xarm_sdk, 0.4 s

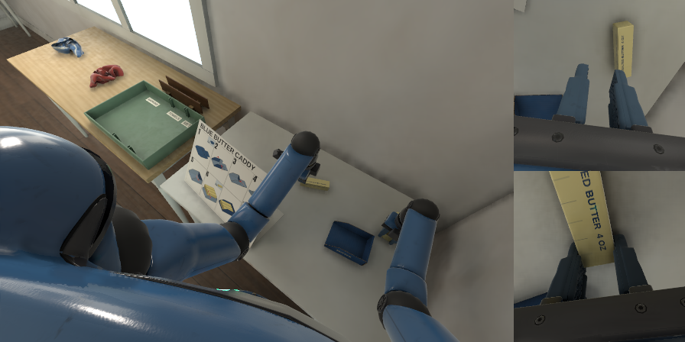R 562 -287 19, 0 0 -100, -32 -95 0, 32. L 577 70 180, 25 -7 -97, 96 -8 25, 25. Base. Camera 96 31 861, 52 24 -82, 43 -90 0
right.set_servo_cartesian([562.2, -287.5, 19.0, 179.9, 0.1, -18.4])
right.set_gripper_position(287)
left.set_servo_cartesian([576.8, 70.5, 180.5, 165.2, 2.8, 84.3])
left.set_gripper_position(229)
base.move(0.0, 0.0, 0.0)

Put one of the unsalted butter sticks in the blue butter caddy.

right.set_servo_cartesian([561.6, -287.2, 27.5, 179.9, 0.1, -18.4])
right.set_gripper_position(201)
base.move(0.1, 0.0, 0.0)
